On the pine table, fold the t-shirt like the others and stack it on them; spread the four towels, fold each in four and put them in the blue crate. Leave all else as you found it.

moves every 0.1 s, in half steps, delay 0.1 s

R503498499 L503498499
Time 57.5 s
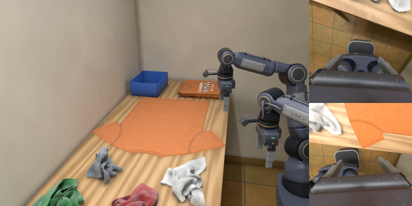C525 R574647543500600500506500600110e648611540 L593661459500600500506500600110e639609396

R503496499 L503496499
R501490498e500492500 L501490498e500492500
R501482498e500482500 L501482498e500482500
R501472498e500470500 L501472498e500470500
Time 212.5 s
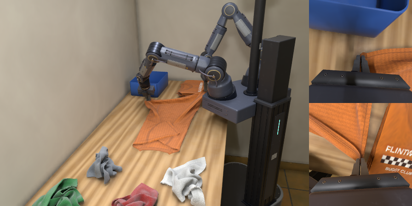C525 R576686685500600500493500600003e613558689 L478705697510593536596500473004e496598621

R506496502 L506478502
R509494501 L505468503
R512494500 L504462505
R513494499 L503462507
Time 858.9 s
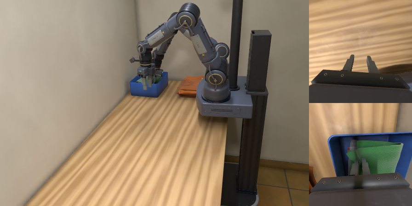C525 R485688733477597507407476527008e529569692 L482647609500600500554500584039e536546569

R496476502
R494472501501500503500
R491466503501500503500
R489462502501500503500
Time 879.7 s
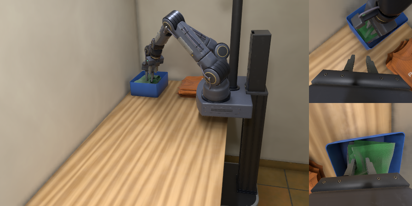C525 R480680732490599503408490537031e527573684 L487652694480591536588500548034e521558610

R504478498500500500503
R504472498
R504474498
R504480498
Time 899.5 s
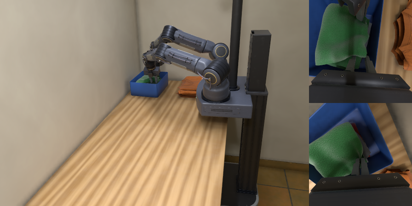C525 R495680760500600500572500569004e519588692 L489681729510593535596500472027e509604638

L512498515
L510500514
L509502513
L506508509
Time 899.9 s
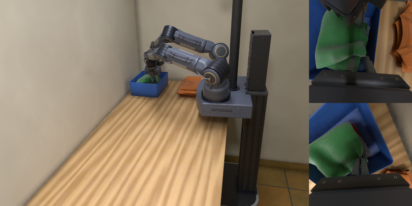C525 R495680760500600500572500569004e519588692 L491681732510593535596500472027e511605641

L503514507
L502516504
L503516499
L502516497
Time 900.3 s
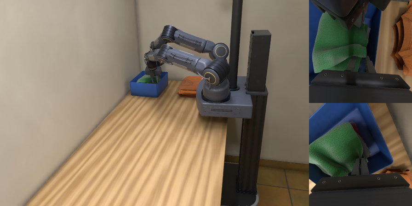C525 R495680760500600500572500569004e519588692 L491684734510593535596500472027e512608642

L500514496
L500512496
L500508496
L500508496
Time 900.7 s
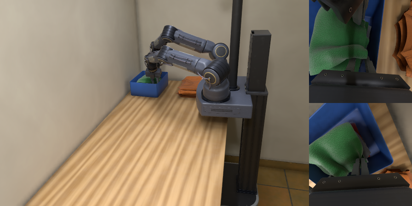C525 R495680760500600500572500569004e519588692 L491688734510593536596500472027e511610642

hold
L502500497
hold
hold
L500490496
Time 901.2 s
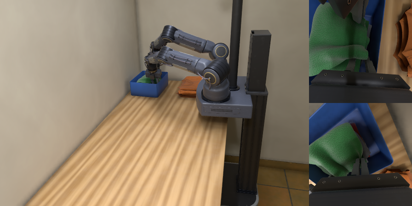C525 R495680760500600500572500569004e519588692 L491688734510593535596500472027e511610642

R501498498500500500500 L500480493
R501498498500498500500 L495472485
R502498497500494500500 L491470477
R504496498500490500500 L484472469
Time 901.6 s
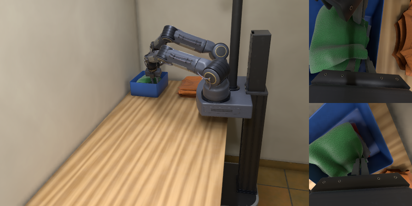C525 R495680760500600500571500570004e519588692 L490685732510593535596500472027e510606640

R503496499500490500500 L484472461
R503498499500490500500 L484470459500494500500
R504498498500488500500 L487466461500490500503
R504498498502488501500 L489462465500486500500
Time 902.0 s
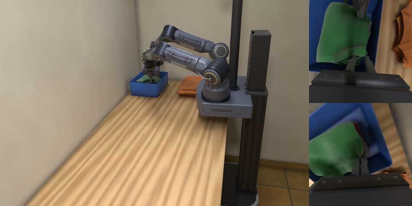C525 R495680760500600500566500575004e519587693 L487679725509593536597500474027e506599632

R503498499502488501500 L494458468500484500500
R503500499500490500500 L496458469500482500500
R503500499500490500500 L494458468500482500500
R502500497500490500500 L494462465503478499500
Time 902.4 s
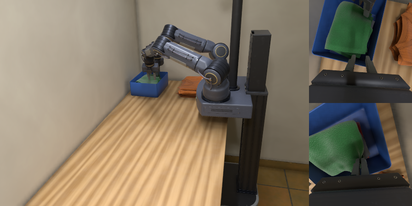C525 R496680760500600500560500580004e519587693 L485671718505593537599500486030e506589626

R502498497500490500500 L493464462504474500500
R504498498500490500500 L495466459503472499500e504454460
R503500499500492500500 L498468458503470499503e508454462
R503500499500494500500 L502474461503474499500
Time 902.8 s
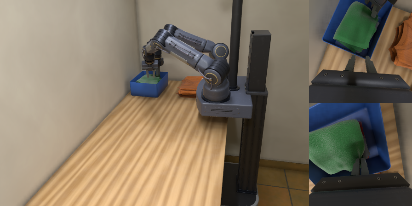C525 R496680760500600500554500584004e520586694 L484664711498592539600500505030e507578618

R501500498500494500500 L501480465502480501500
R501498498502494501500 L501484472502484501500
L501490479502488501500
R503498499500498500500
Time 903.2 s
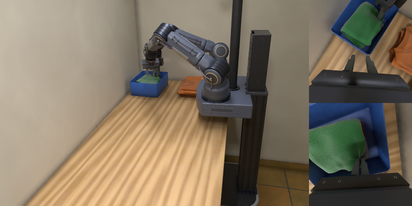C525 R496681760500600500551500586004e520586694 L484660705492591540598500519033e510572614

L500496496
hold
hold
L504500500499494497500
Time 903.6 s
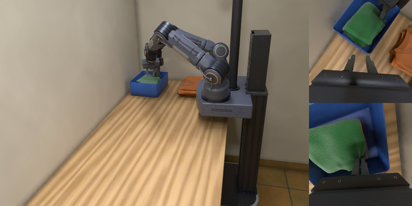C525 R496681760500600500550500586004e520586694 L483660704491591540598501520033e510571613

L506502506502486494500
L507504512503480492500
L507506514501474491500
L510508518502470489500
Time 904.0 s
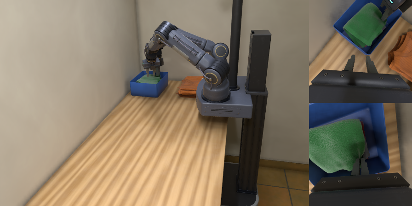C525 R496681760500600500550500586004e520586694 L484661706491591540595496531033e512571617

L510510521503466488500
L509512523503466488500
L509512523503466488503
L509514523503464488500
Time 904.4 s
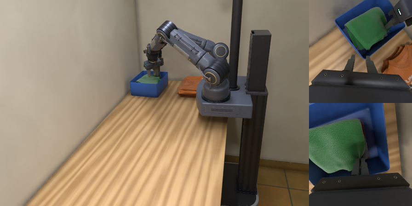C525 R496681760500600500550500586004e520586694 L486663711490592539585488552033e515572623

L509514523503464485500
L511518524501466484500
L508518522500468486504
L511520524500468486500
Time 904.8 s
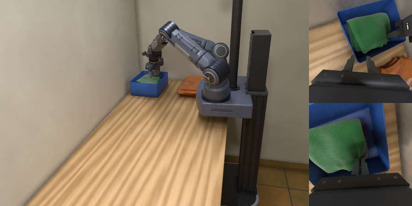C525 R496681760500600500550500586004e520586694 L488667716490592537567479571037e517575630

L511522524498466484500
L511526524498466484500
L511526524500468486500
L510524521500470486500
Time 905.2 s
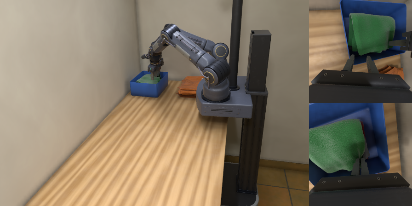C525 R496681760500600500550500586004e520586694 L489672721492594533546474585037e519580638

L509520520499474487500
L506516516499480490500
L505512508502488494500
L503506502502494497500
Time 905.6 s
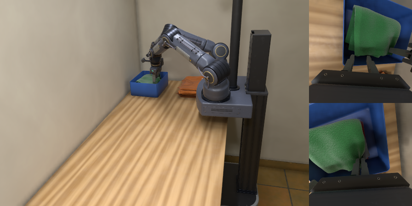C525 R496681760500600500550500586004e520586694 L491677725495595532528471592037e521585642

L501500498500498500500
hold
hold
L501502498
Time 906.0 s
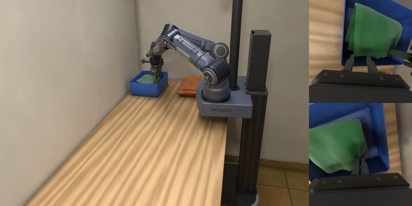C525 R496681760500600500550500586004e520586694 L491677726494595531527471592037e521585642

L501508498
L501516498
L501520498
L502522497
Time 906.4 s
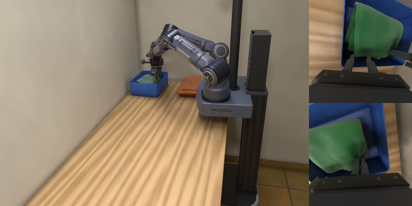C525 R496681760500600500550500586004e520586694 L491680726494595531527471592037e520587643

L502524497
L502526497
L501526498
L501524498
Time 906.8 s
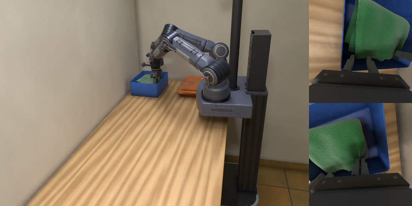C525 R496681760500600500550500586004e520586694 L491685726494595531527471592037e520590644

L501518498
L502514497
L502510497
hold
